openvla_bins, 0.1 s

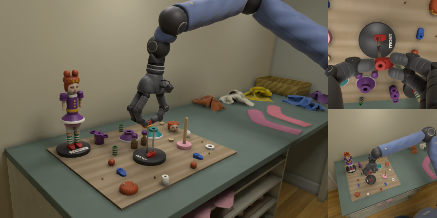R -57 50 1011, -15 96 23, -72 6 -69, 23, tips 0 -24 158, 15 22 160, -15 21 161. Camera 488, 6 -95 -30

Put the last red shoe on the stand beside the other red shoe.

128 129 128 128 128 128 15 128 128 128 128 128 128 128 128 128
